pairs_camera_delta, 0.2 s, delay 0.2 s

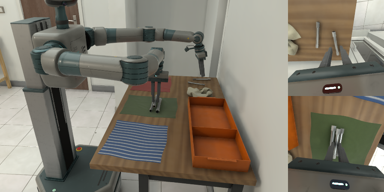R 66 20 1252, 0 89 45, -99 -7 15, 16. L 414 -157 1582, 22 89 41, 3 -42 91, 32. Base. Camera 625, -1 -89 -45

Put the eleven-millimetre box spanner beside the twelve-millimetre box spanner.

R: position x=+1 y=+5 z=+2 grip=-16 | L: position x=+4 y=+22 z=+10 rotation rx=+1.2 ry=-2.7 rz=+4.9 | base forward=+0 left=+0 turn_left=+0.0
